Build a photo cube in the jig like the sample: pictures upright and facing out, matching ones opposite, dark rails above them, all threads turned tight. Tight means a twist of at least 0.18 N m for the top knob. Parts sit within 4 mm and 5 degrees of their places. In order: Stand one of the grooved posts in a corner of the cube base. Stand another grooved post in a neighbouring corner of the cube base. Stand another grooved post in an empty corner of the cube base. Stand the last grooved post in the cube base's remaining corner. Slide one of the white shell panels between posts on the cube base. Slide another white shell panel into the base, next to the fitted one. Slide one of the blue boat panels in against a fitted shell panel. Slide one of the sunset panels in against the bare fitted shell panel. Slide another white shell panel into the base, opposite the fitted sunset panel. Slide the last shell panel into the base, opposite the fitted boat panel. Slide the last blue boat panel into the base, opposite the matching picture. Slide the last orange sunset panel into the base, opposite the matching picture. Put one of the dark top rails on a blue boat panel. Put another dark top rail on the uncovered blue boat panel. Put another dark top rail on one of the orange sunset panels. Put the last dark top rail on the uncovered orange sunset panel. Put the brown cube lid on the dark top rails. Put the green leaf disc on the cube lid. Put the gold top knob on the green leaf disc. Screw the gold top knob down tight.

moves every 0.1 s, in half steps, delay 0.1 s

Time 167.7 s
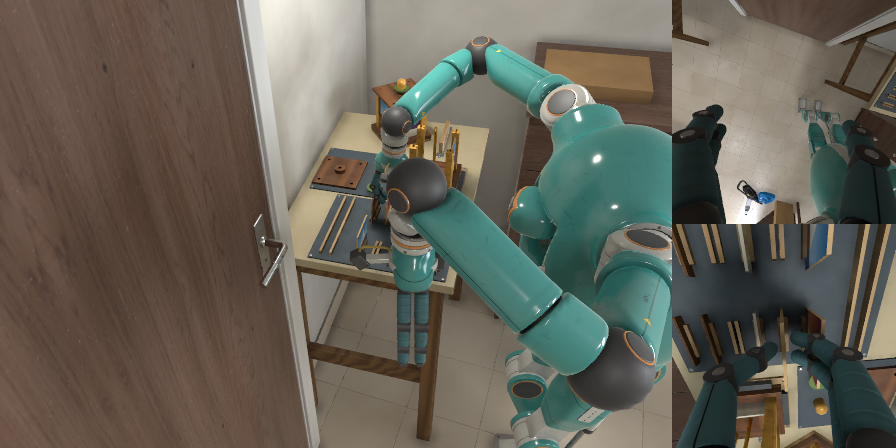C541 R522754566494600502405494530013t500484646i512515647m488515647e582678611 L518670396500600500507500600126t500575645i512426647m488426647e569645354

Rt500505500i500494500m500495500
Rt500505500i500494500m500494500
Rt500505500i500494500m500495500
Rt500501500i500498500m500494500
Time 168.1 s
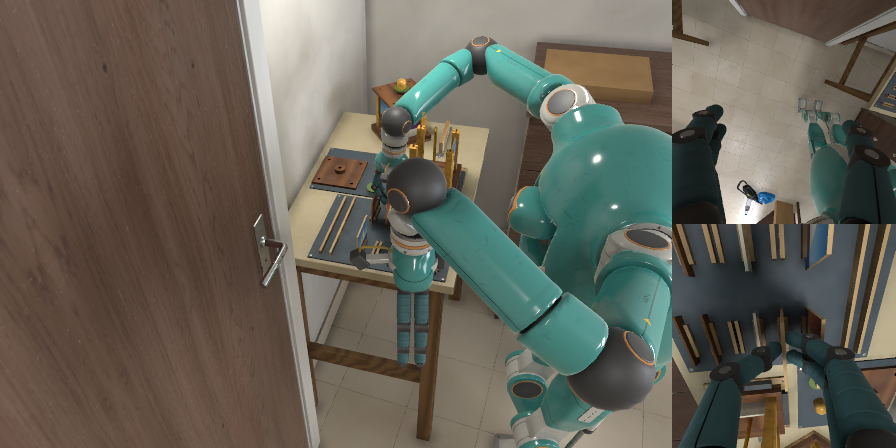C541 R522754566494600502405494530002t500490646i512509647m488509647e582678611 L518670396500600500507500600126t500575645i512426647m488426647e569645354

Rt500505497i500496497m500497498
R500502500t500510495i500492496m500494497
Rt500514493i500490495m500492495
hold
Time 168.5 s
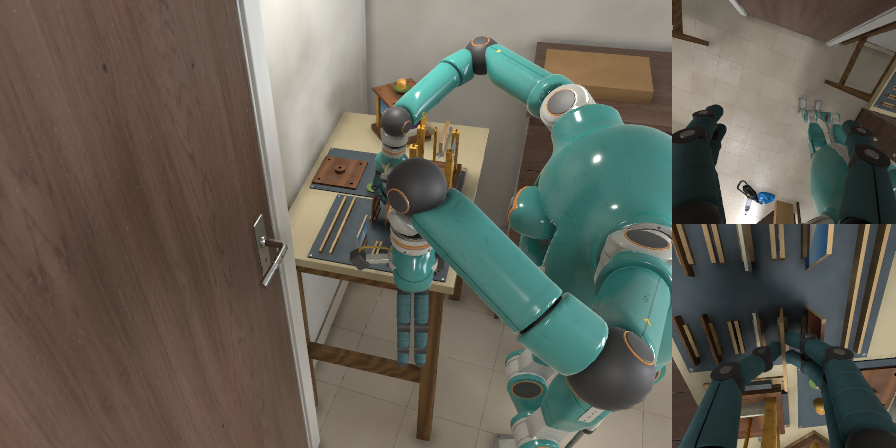C541 R522754566494600502405494530000t500491645i512507647m488508647e582678611 L518670396500600500507500600126t500575645i512426647m488426647e569645354

Ri500489496m500491496
hold
hold
R500480500
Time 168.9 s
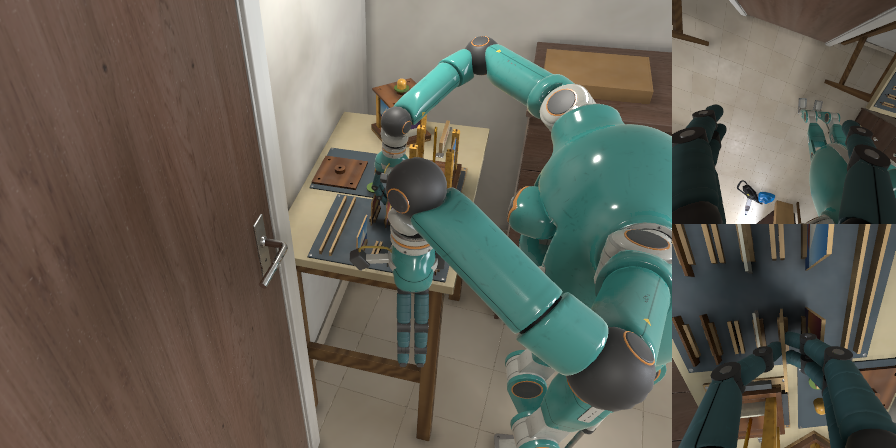C541 R522754566494600502405494530000t500491645i512507647m488508646e582678611 L518670396500600500507500600126t500575645i512426647m488426647e569645354

R502456500502502500500
R505432505500512500500
R510418512498526498500
R520410522499546496500
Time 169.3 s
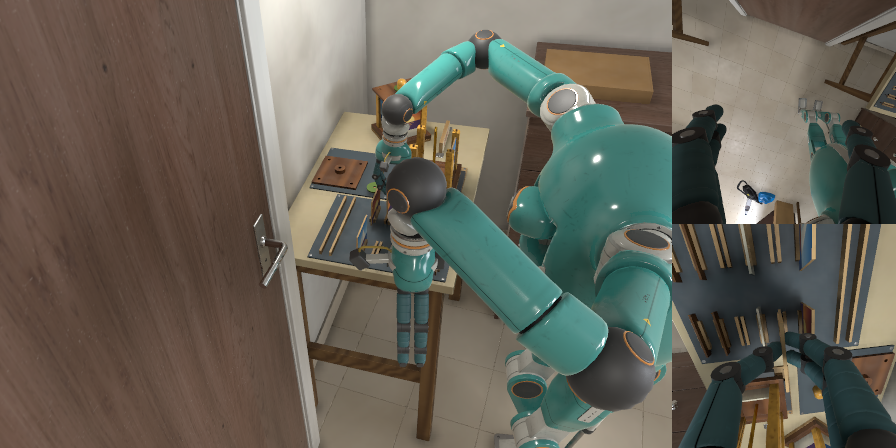C541 R522743567494600502407494536000t500491645i512507647m488508646e583674611 L518670396500600500507500600126t500575645i512426647m488426647e569645354

R527412530499562496500
R530420534499572496500
R532428537499574494500
R534434537501574494500
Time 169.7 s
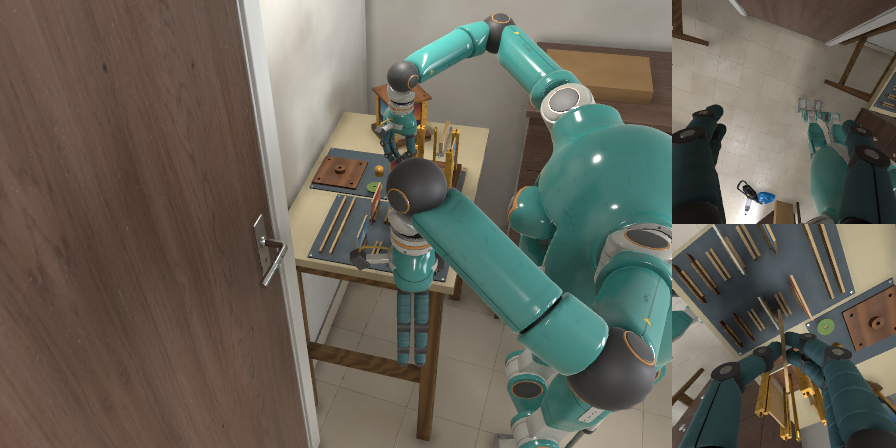C541 R528725573498600503433497574000t500491645i512507647m488508646e590665613 L518670396500600500507500600126t500575645i512426647m488426647e569645354

R535440539501572494500
R537442542503572496500
R540446548503572496500
R543458553505568495500
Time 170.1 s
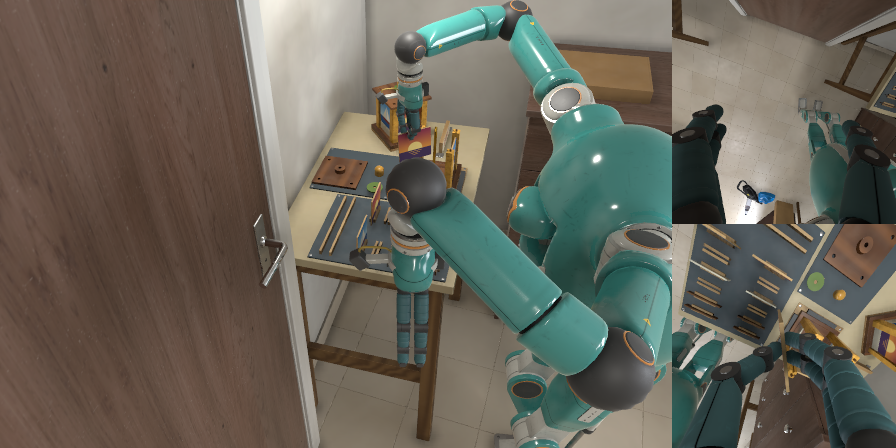C541 R537710583504600504487497599000t500491645i512507647m488508646e602656614 L518670396500600500507500600126t500575645i512426647m488426647e569645354

R546472558505562495500
R543496555505550497500
R536516547502538498500
R523532531502522498500
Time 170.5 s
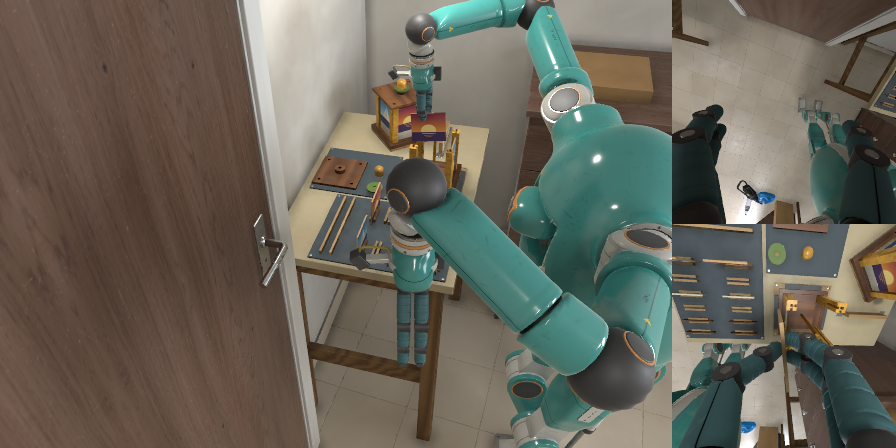C541 R545708594508600505522494597000t500491645i512507647m488508646e611651614 L518670396500600500507500600126t500575645i512426647m488426647e569645354

R512538514
R503528505500502500500
hold
hold
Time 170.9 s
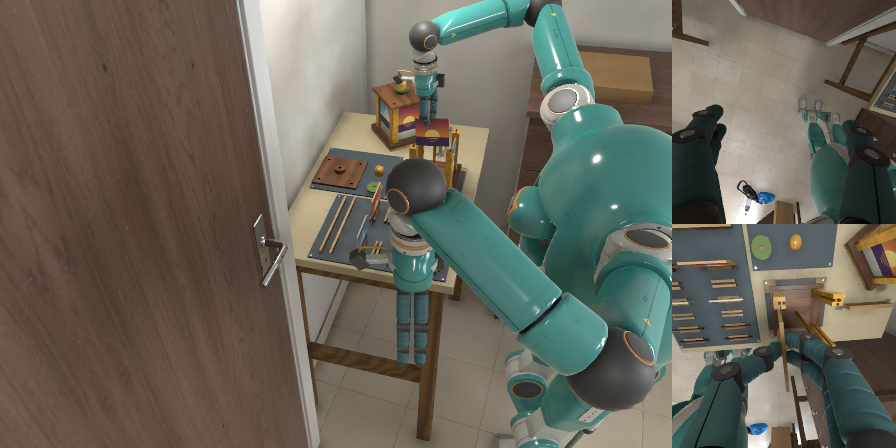C541 R548714597508600504529493595000t500491645i512507647m488508646e615650613 L518670396500600500507500600126t500575645i512426647m488426647e569646354

hold
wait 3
R500506502
R501510504
R502510502
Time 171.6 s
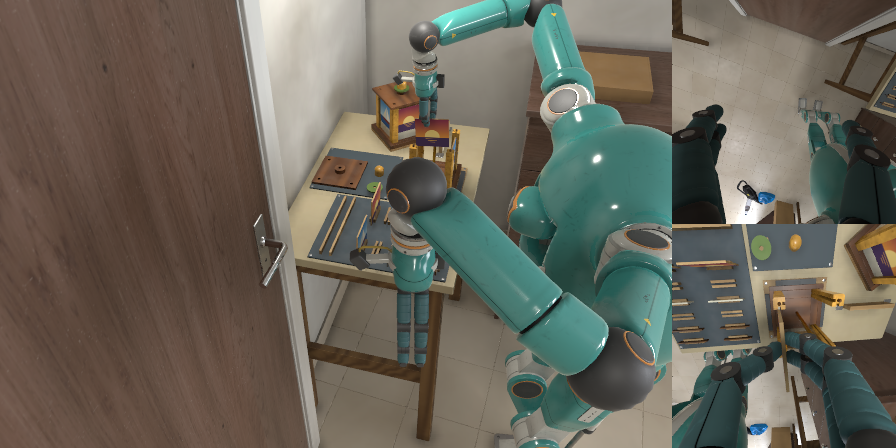C541 R548715597508600504529493596000t500491645i512507647m488508646e615650614 L518670396500600500507500600126t500575645i512426647m488426647e569645354

R500506500
R500506500
R500506500
R496508499
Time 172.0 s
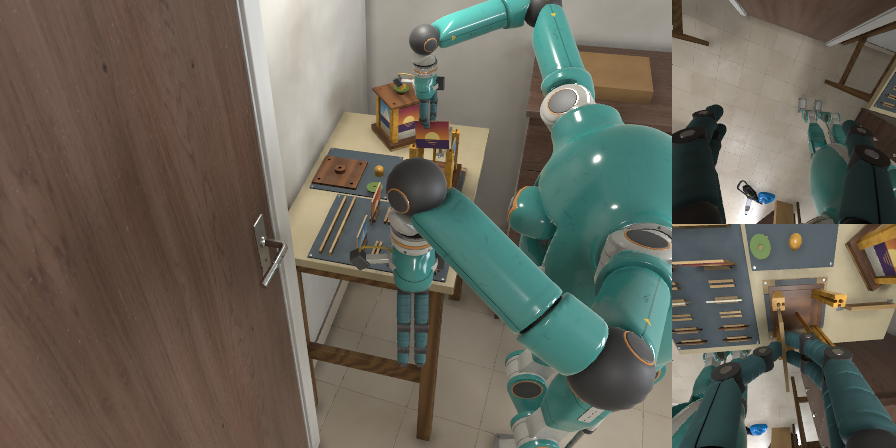C541 R548716597508600504529493595000t500491645i512507647m488508646e615650614 L518670396500600500507500600126t500575645i512426647m488426647e569645354

R494510499
R496510499
R498506500
R504504499503502505500
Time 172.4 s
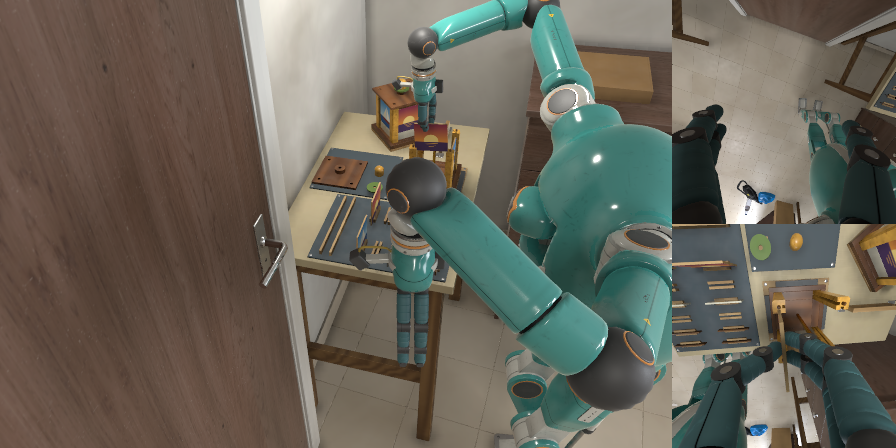C541 R547718597508600504529493595000t500491645i512507647m488508646e614651614 L518670396500600500507500600126t500575645i512426647m488426647e569645354

R509504498504502509500
R511502496504502511500
R509502496504502509500
R506500499503502505500
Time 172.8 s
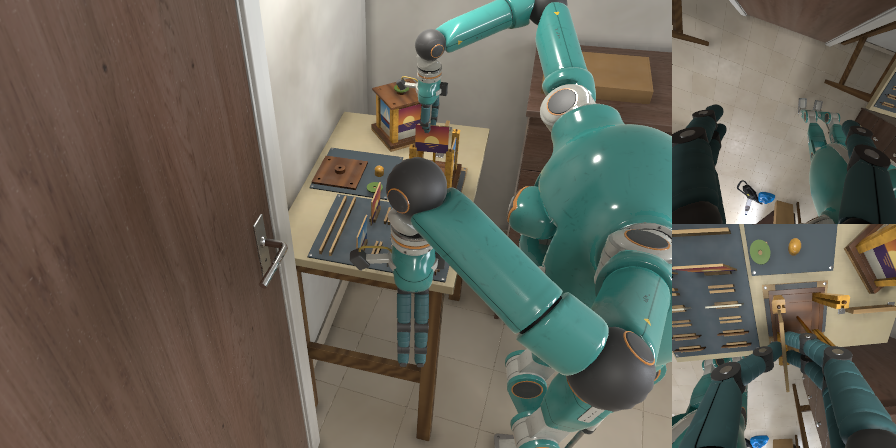C541 R549719596502600507531492595000t500491645i512507647m488508646e618649613 L518670396500600500507500600126t500575645i512426647m488426647e569645354

hold
R500500500
hold
R500504500
R500526502i500489494
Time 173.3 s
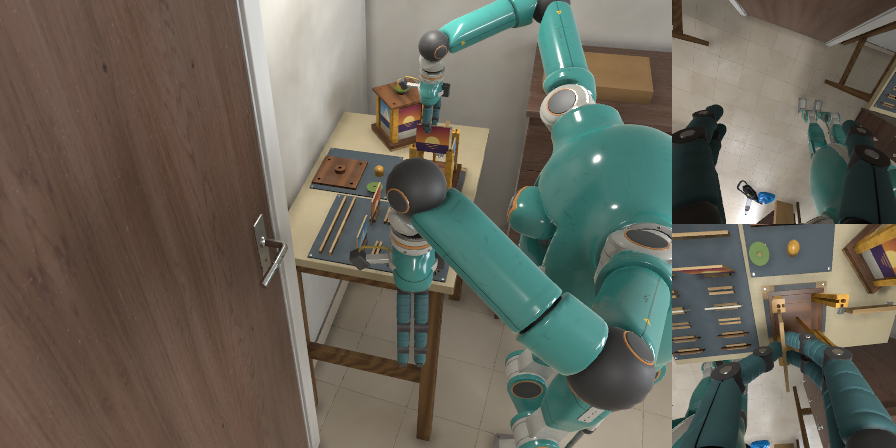C541 R549719596501600508531492595000t500491645i512507647m488508646e619648613 L518670396500600500507500600126t500575645i512426647m488426647e569645354

R500550502
R500564500
R500568500
R500560500
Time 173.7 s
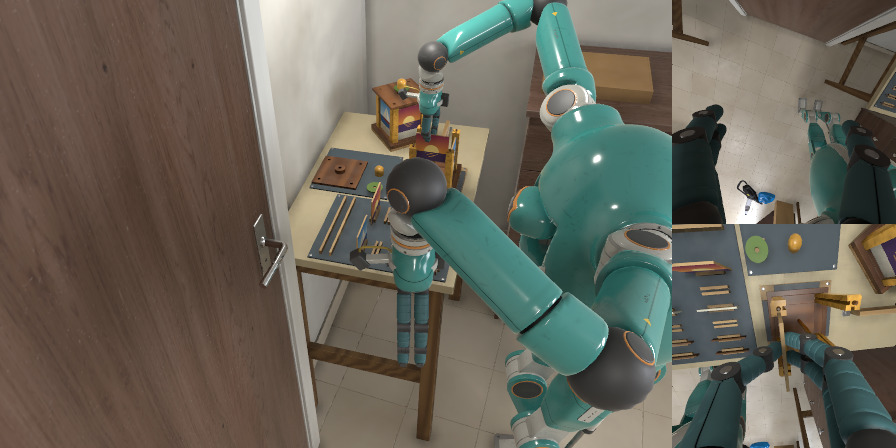C541 R549728597501600508531492595000t500491645i512507646m488508646e617649613 L518670396500600500507500600126t500575645i512426647m488426647e569645354

R500550500
R500538498
R500530500
R500516500
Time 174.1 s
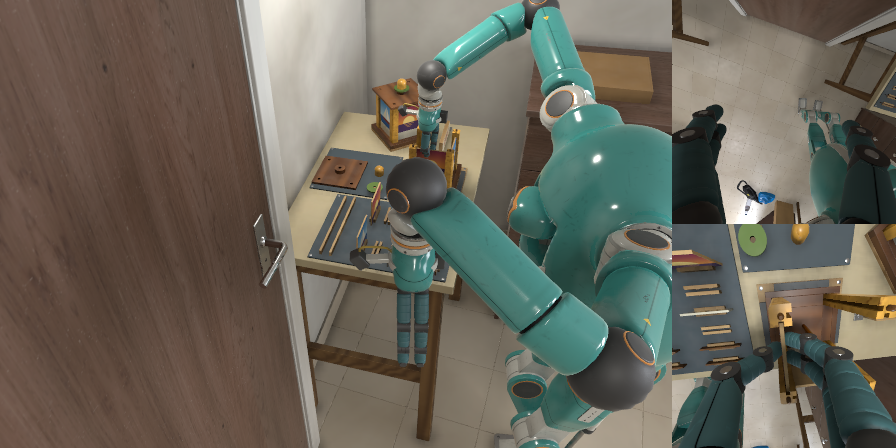C541 R549739597501600508531492595000t500491645i512507646m488508646e614653614 L518670396500600500507500600126t500575645i512426647m488426647e569645354

hold
R500500500
hold
Rt500509496i500492497m500493497
Rt500503499i500497499m500498499
Rt500499500i500501500m500501500
Rt500498500i500502500m500502500
Rt500497500i500503500m500503500
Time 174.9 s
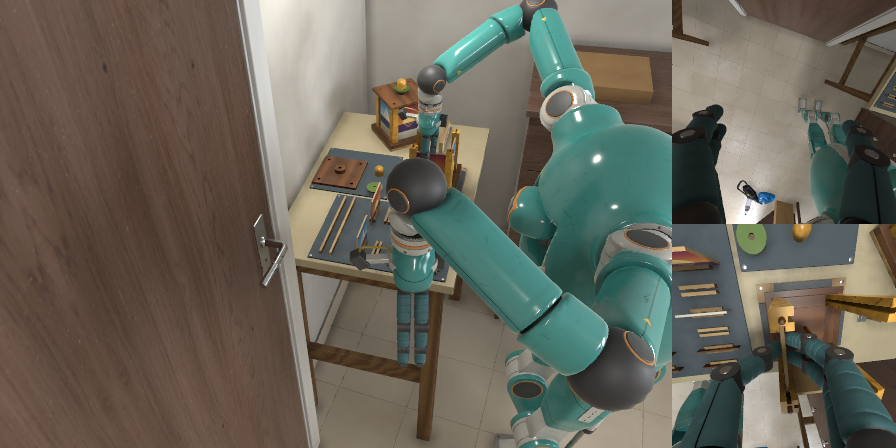C541 R549741597501600508531492595001t500490645i512508647m488509647e613653615 L518670396500600500507500600126t500575645i512426647m488426647e569645354

Rt500496500i500504500m500504500
Rt500494500i500506500m500506500
R500500500t500496500m500506500
Rm500506500
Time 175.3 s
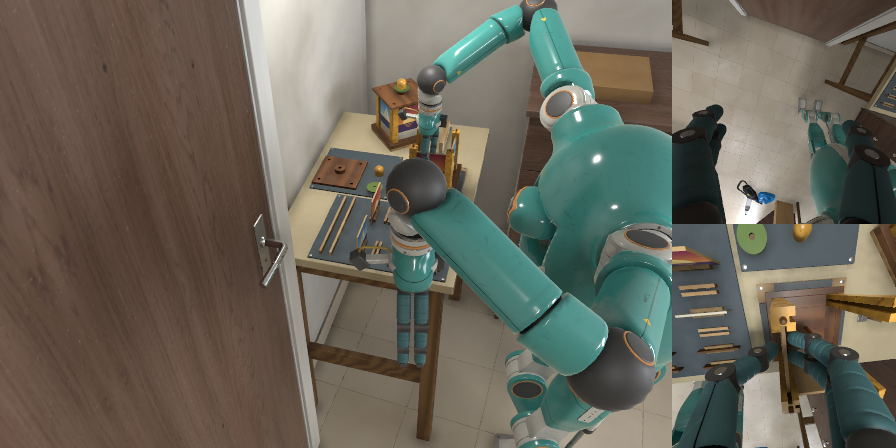C541 R549741596501600508531492595010t500485645i512513647m488512646e613653615 L518670396500600500507500600126t500575645i512426647m488426647e569645354

Rm500505500
Rm500505500
hold
Rm500503501
R500500500
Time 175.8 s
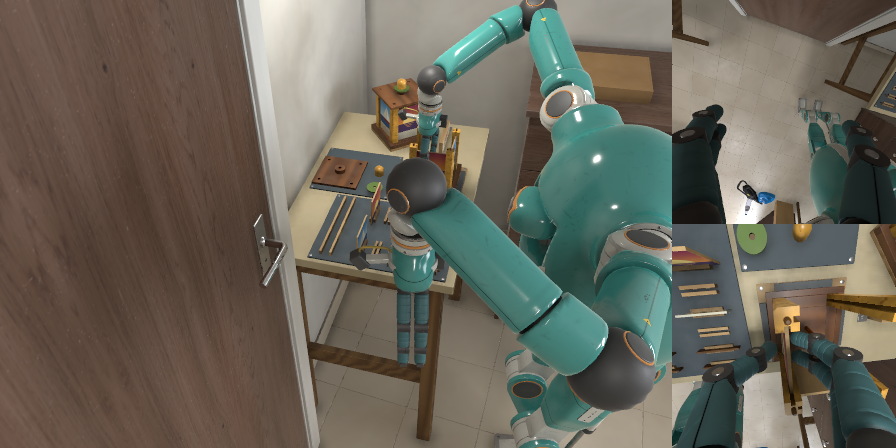C541 R549741596501600508531492595015t500484645i512515647m488516646e613653615 L518670396500600500507500600126t500575645i512426647m488426647e569645354

R500496500
R500474500
R500452500m500501500
R499442496m500500501
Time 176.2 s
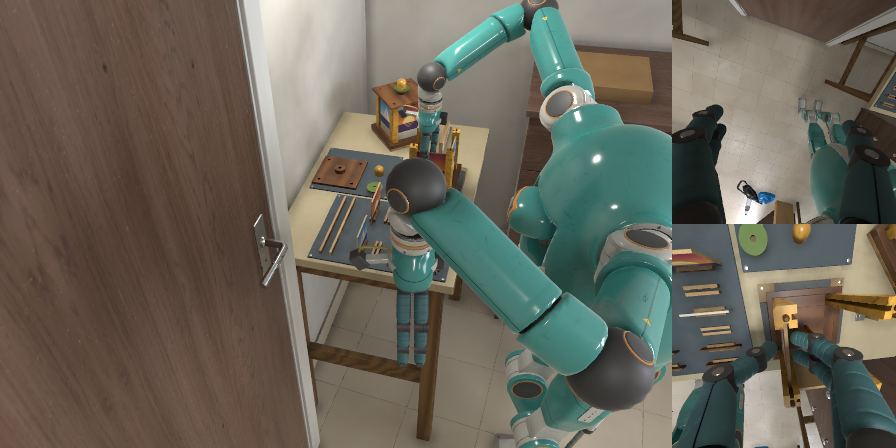C541 R549738596501600508532492595015t500484645i512515647m488517647e614653614 L518670396500600500507500600126t500575645i512426647m488426647e569645354

R494446487500504502500m500499500
R486460467498522502500m500498500
R477478449498540502500m500498499
R469500439498554502500
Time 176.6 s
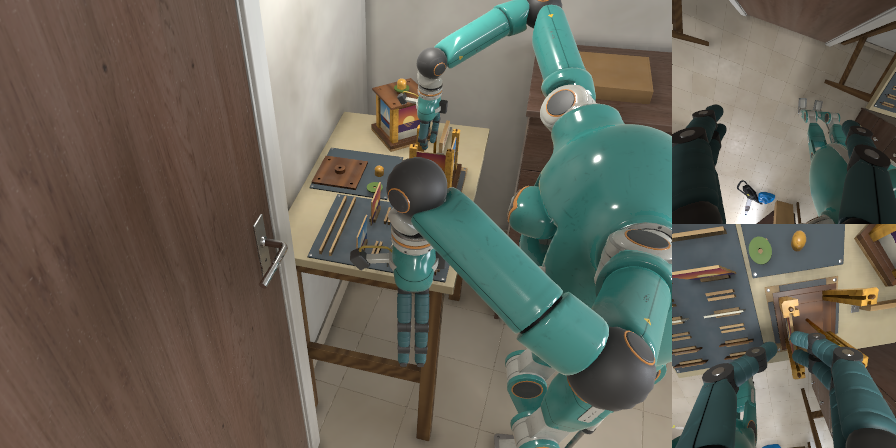C541 R547728591501600507542493591015t500484645i512515647m488516647e615651614 L518670396500600500507500600126t500575645i512426647m488426647e569645354

R467516439496566501500e438536505
R470532445496572501500e439534501
R472540456498572502500e443532498
R476550465498572500500
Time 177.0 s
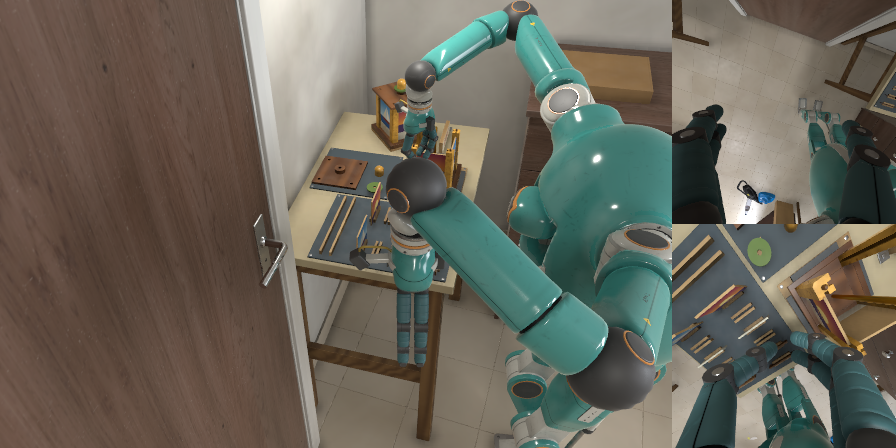C541 R540732579503600505579495561014t500484645i512515647m488515646e603658615 L518670396500600500507500600126t500575645i512426647m488426647e569645354

R477554471496574499500
R478560476498574500500
R480564478498574500500
R480572478498572498500
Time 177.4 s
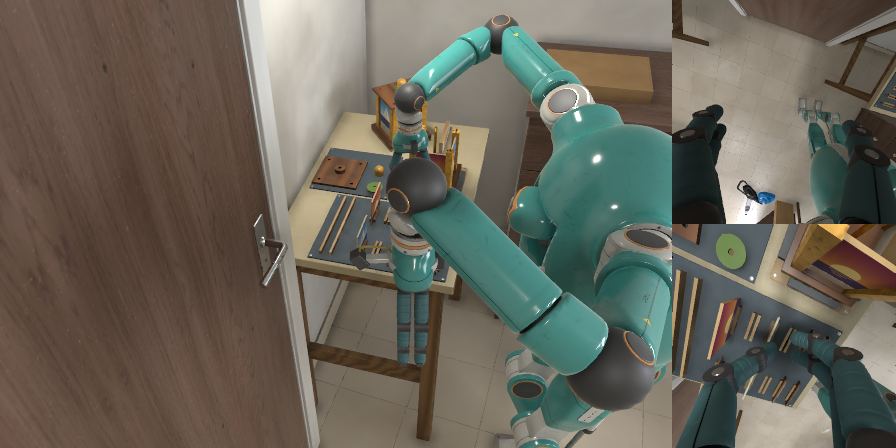C541 R535744573505600501599495511014t500484645i512515647m488515646e593666614 L518670396500600500507500600126t500575645i512426647m488426647e569645354

R479576480500564498500
R485568485500544498500
R491552492500522500500
R496530497500508502500
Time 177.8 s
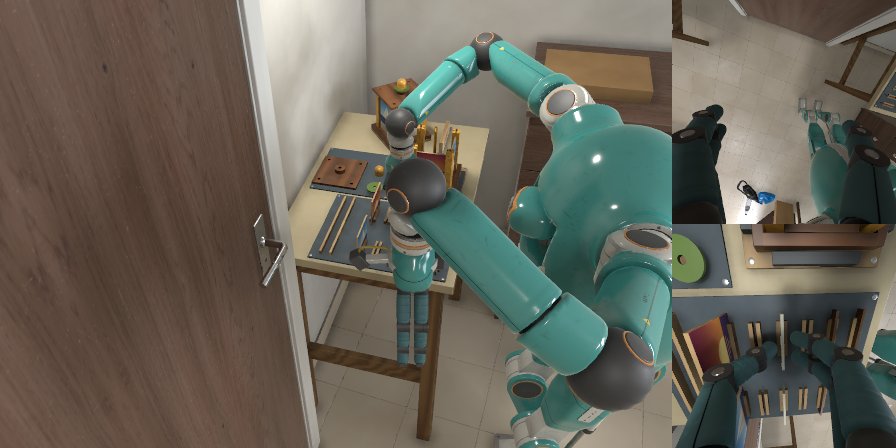C541 R532759569507600499596493472014t500484645i512515647m488515646e585676612 L518670396500600500507500600126t500575645i512426647m488426647e569646354

R500510498500502502500
hold
R500500500
hold
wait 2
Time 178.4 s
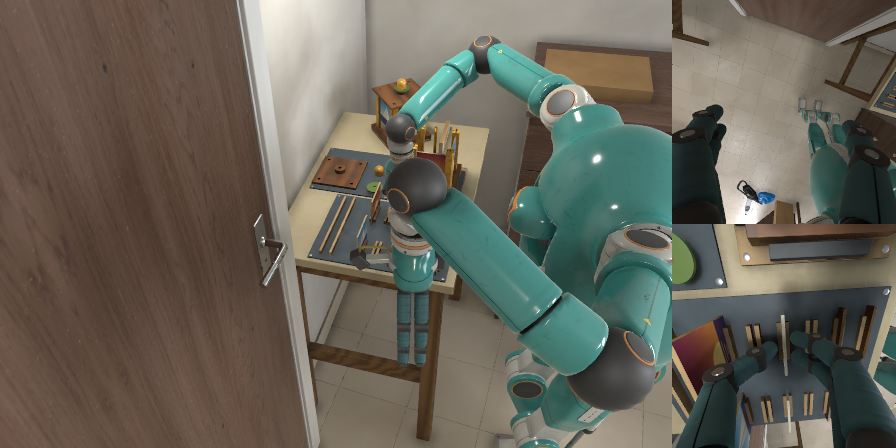C541 R532762569506600498595493470014t500484645i512515647m488515646e584678612 L518670396500600500507500600126t500575645i512426647m488426647e569645354

R502512500
R504526503
R504530501
R500526500
R500516500
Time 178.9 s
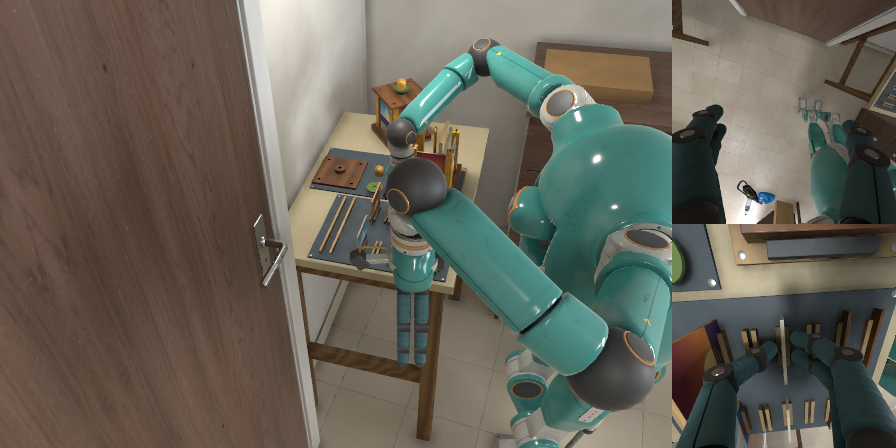C541 R532766569506600498595493470014t500484645i512515647m488515646e584680612 L518670396500600500507500600126t500575645i512426647m488426647e569646354

hold
hold
Rt500504500i500495499m500496500
Rt500505500i500494500
Rt500505500m500495500
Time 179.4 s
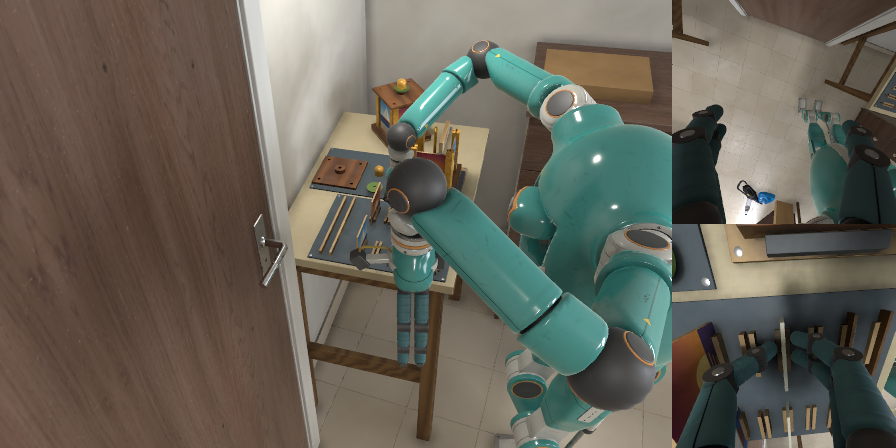C541 R532768569506600498595493470013t500484645i512515647m488515646e584681612 L518670396500600500507500600126t500575645i512426647m488426647e569645354

Rt500505500i500495500m500495500
Rt500505500i500494500m500495500
Rt500505500m500495500
Rt500499500i500499500m500498500
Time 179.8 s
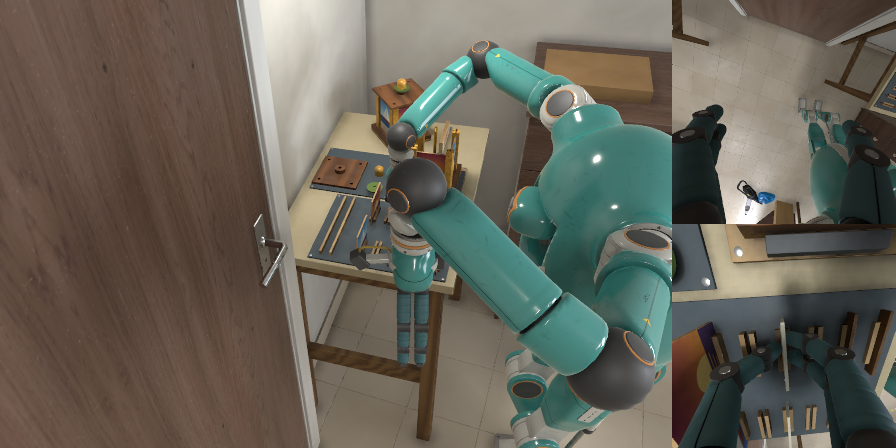C541 R532768569506600498595493470002t500490646i512509647m488510647e584681612 L518670396500600500507500600126t500575645i512426647m488426647e569645354

Rt500505497i500495497m500497498
Rt500510495i500492496m500493497
Rt500515493i500489495m500491496
hold
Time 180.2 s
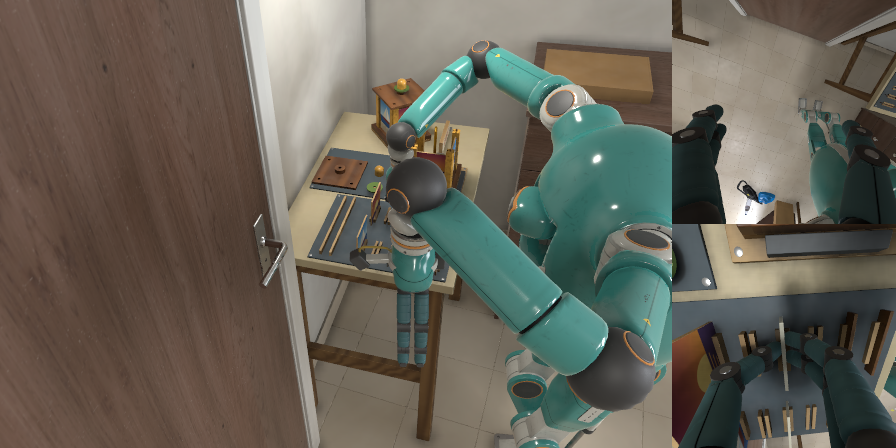C541 R532768569506600498595493470000t500490645i512507647m488508646e584681612 L518670396500600500507500600126t500575645i512426647m488426647e569646354

Rt500513494m500491496
hold
hold
R502476500
R504448503500502498500
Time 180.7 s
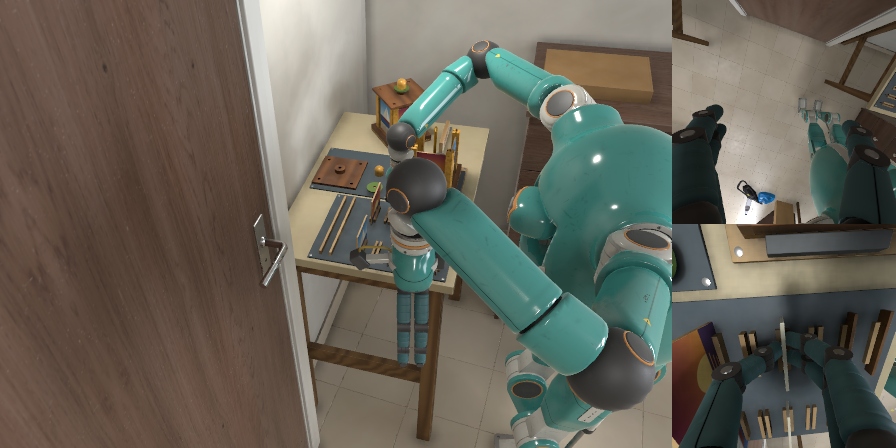C541 R532768569506600498595493470000t500492645i512507647m488508646e584680612 L518670396500600500507500600126t500575645i512426647m488426647e569646354

R514418515500514500500
R524400525500530502500
R532390535502550502500
R539390542502564502500
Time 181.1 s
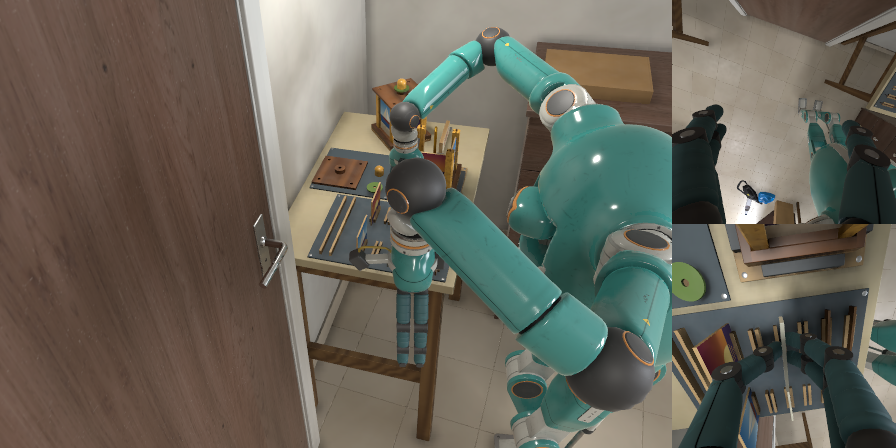C541 R535752572505600498591494460000t500492645i512507647m488508646e591671614 L518670396500600500507500600126t500575645i512426647m488426647e569645354

R541398552499572504500
R543410563497576504500
R546424572497578504500
R546434580497578504500
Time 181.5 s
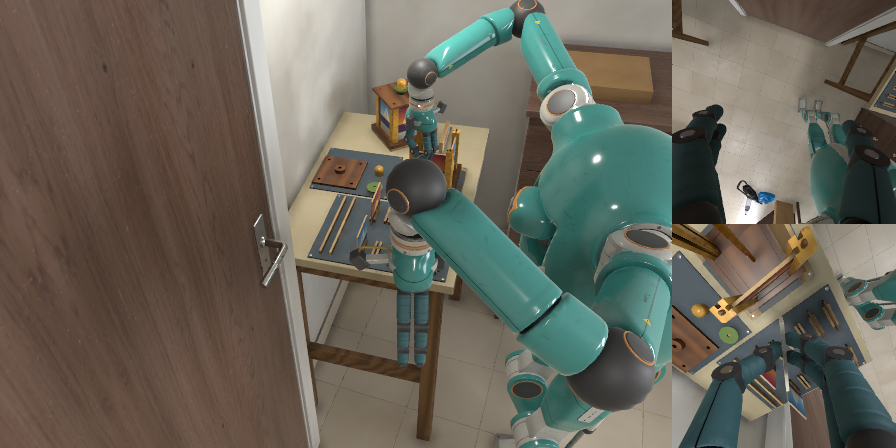C541 R543730583501600496560497420000t500492645i512507647m488508646e609655615 L518670396500600500507500600126t500575645i512426647m488426647e569646354

R547444588497576504500e590450476
R549454597495574503500
R547472596493568503500
R546492592496558501500
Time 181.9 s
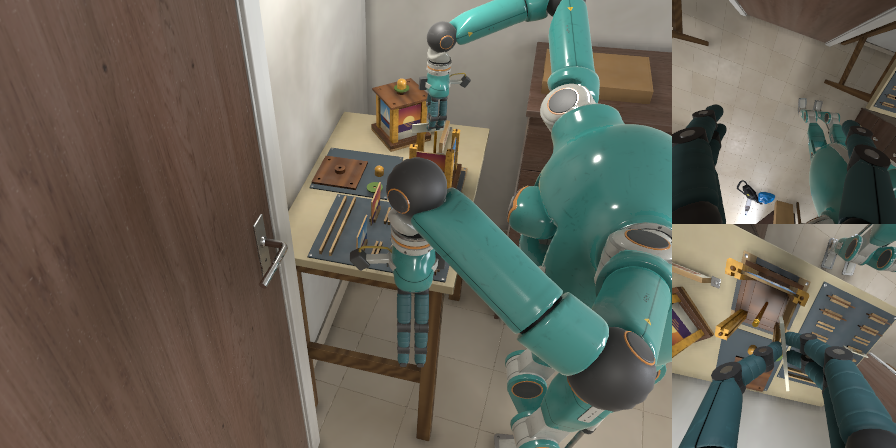C541 R553717601495600495507495400000t500492645i512507647m488508646e629643610 L518670396500600500507500600126t500575645i512426647m488426647e570645354

R535520572498544502500
R525544551498532500500
R513556529498518500500
R504552511500508500500
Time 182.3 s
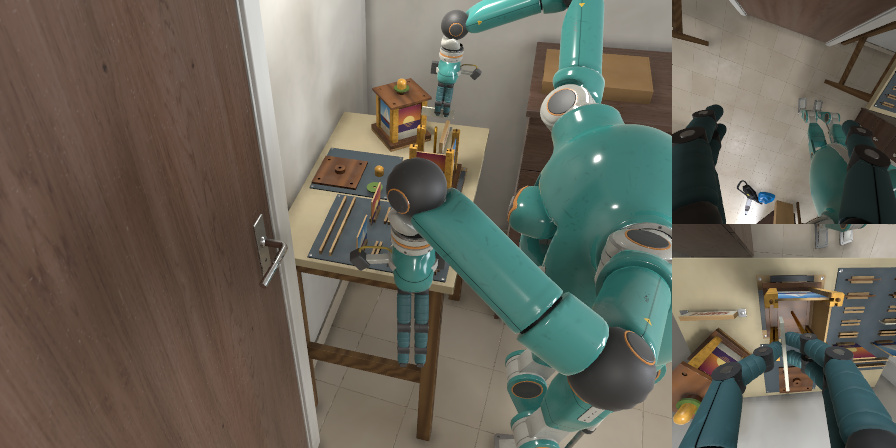C541 R562722618492600494470492405000t500492645i512507647m488508646e635639606 L518670396500600500507500600126t500575645i512426647m488426647e570645354

R500534502
R500514500
hold
hold
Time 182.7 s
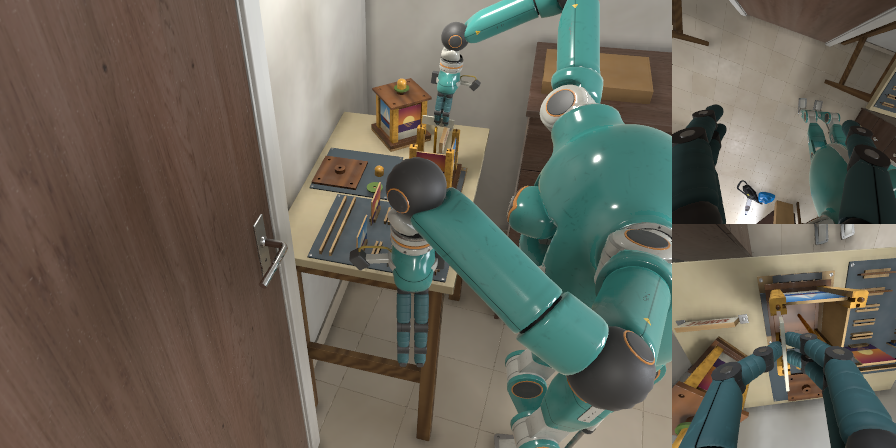C541 R562728619492600494469492405000t500492645i512507647m488508646e633640607 L518670396500600500507500600126t500575645i512426647m488426647e570645354

hold
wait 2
R502504500
R504508501
R502508500
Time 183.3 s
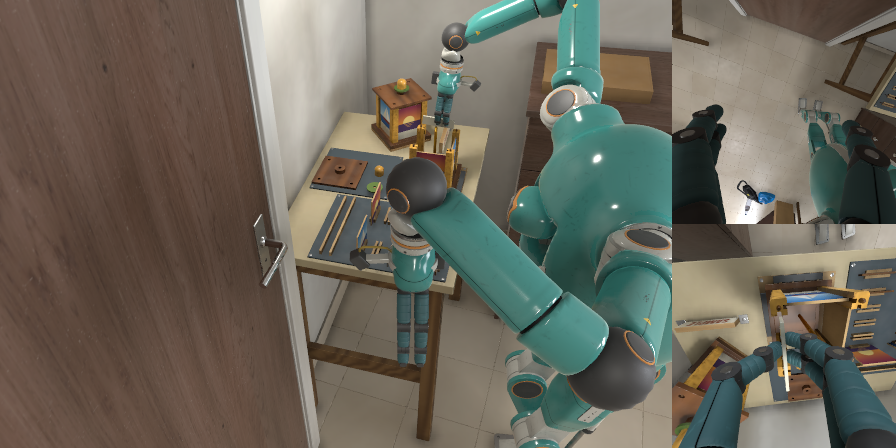C541 R562729619492600495469492405000t500492645i512507647m488508646e633640607 L518670396500600500507500600126t500575645i512426647m488426647e570645354

R500506500
R500506500
R500506500
R502506498
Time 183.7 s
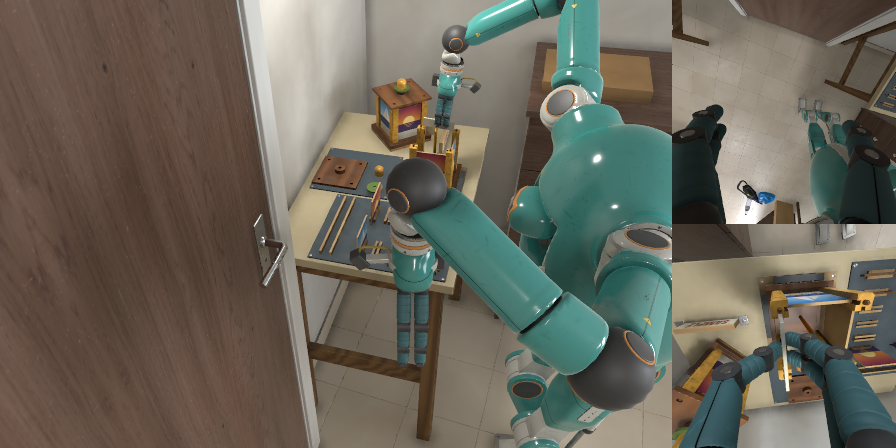C541 R562730619492600495469492405000t500492645i512507647m488508646e633640607 L518670396500600500507500600126t500575645i512426647m488426647e570645354

R506506499
R504506501
R502506500
R498506500498500498500
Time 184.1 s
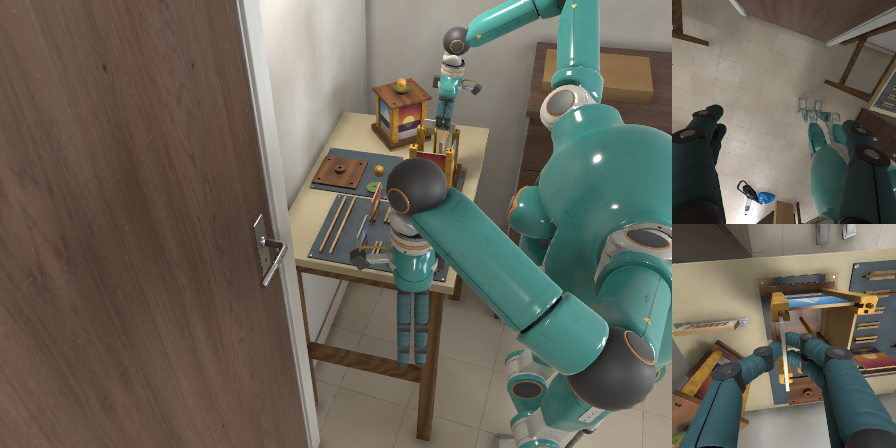C541 R563732619492600495469492405000t500492645i512507647m488508646e633640607 L518670396500600500507500600126t500575645i512426647m488426647e570645354

R496506499497502493500
R496504501495502493500
R496504501495500493500
hold
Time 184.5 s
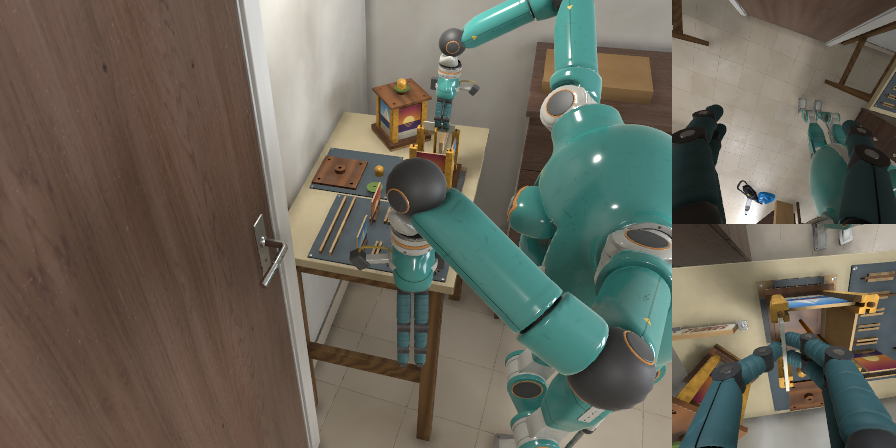C541 R562733619496600492468491406000t500492645i512507647m488508646e631641608 L518670396500600500507500600126t500575645i512426647m488426647e570645354

hold
hold
R500524500
R500550502498500502500
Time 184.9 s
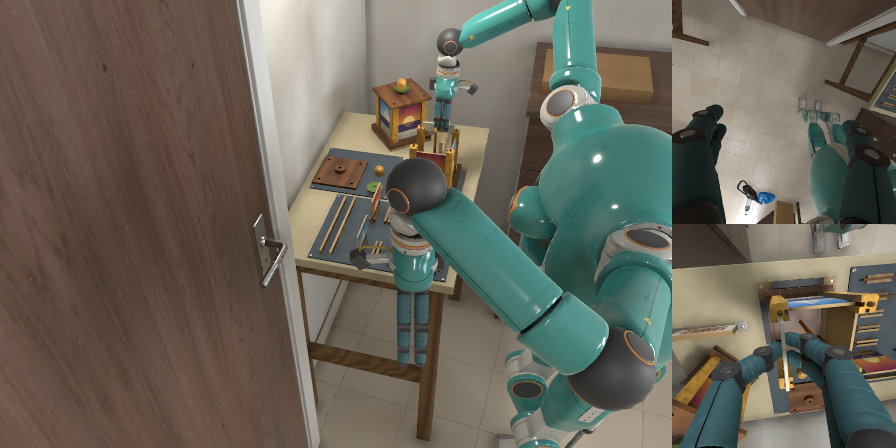C541 R562733619497600492468491406000t500492645i512507647m488508646e630642609 L518670396500600500507500600126t500575645i512426647m488426647e570645354

R500564502
R500566500498500502500
R500568500
R500566500
